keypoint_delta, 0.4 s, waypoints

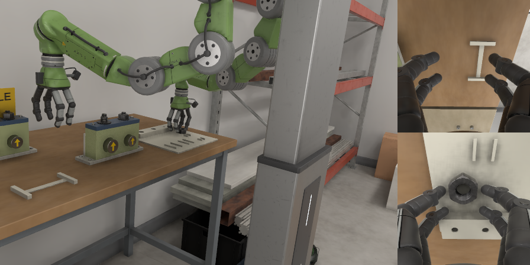R -56 406 1613, 0 100 0, -54 0 -84, 50, tips 18 -33 147, 18 33 147, -18 32 147, -18 -32 146. L -397 262 1023, 0 100 0, 82 -1 -57, 70, tips 18 43 146, 18 -43 146, -18 -43 146, -18 43 147. Base. Camera 426, 2 25 97, 100 -9 0

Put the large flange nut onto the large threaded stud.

R500500500493499490506499511t500508499i500491499m500491499r500508499 L500500500503501497495500502t500500500i500500500m500500500r500501500 B500500500
